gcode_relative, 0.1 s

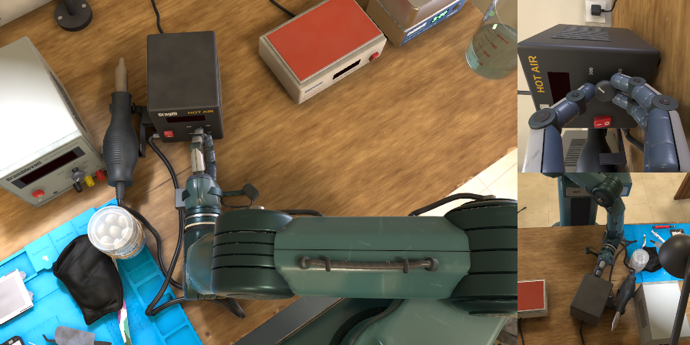R 485 6 57, 87 -48 -5, -10 -8 -99, 13, tips 0 -14 122, 10 13 123, -10 13 123. Camera 176 105 808, 26 -18 -95, -55 -83 1

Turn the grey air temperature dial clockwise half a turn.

G91 G1 X-1.1 Y0.6 Z0.0 A0.0 B0.0 C0.0 S0.0
M100 (thumb) 0.0 -5.7 2.4
M100 (index) 0.0 4.6 2.0
M100 (middle) 0.0 4.6 2.0
